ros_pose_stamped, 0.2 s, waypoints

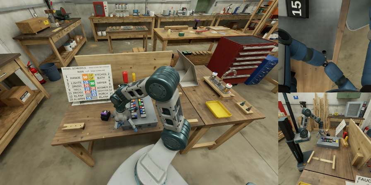R 388 -44 85, 0 0 -100, -35 94 0, 6, tips 0 -12 127, 102 0 154, 0 13 127, -102 0 154. Base. Head -38 43. Camera 6 112 753, 58 -45 -68, -61 -79 0
pose: {position: {x: 0.3879, y: -0.0439, z: 0.0848}, orientation: {x: 0.176, y: -0.984, z: 0.001, w: 0.003}}
gripper: {position: 0.0063}
thumb: {thumb_x: 0.0000, thumb_y: -0.0123, thumb_z: 0.1271}
index: {index_x: 0.1024, index_y: 0.0000, index_z: 0.1538}
middle: {middle_x: 0.0000, middle_y: 0.0130, middle_z: 0.1269}
ring: {ring_x: -0.1025, ring_y: 0.0000, ring_z: 0.1538}
base: {forward: 0.0000, left: 0.0000, turn_left: 0.000}
head: {pan: -0.658, tilt: 0.749}

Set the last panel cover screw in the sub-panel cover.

pose: {position: {x: 0.3880, y: -0.0439, z: 0.0808}, orientation: {x: 0.176, y: -0.984, z: 0.001, w: 0.000}}
gripper: {position: 0.0000}
thumb: {thumb_x: 0.0000, thumb_y: -0.0106, thumb_z: 0.1259}
index: {index_x: 0.1023, index_y: 0.0000, index_z: 0.1538}
middle: {middle_x: 0.0000, middle_y: 0.0102, middle_z: 0.1249}
ring: {ring_x: -0.1024, ring_y: 0.0000, ring_z: 0.1539}
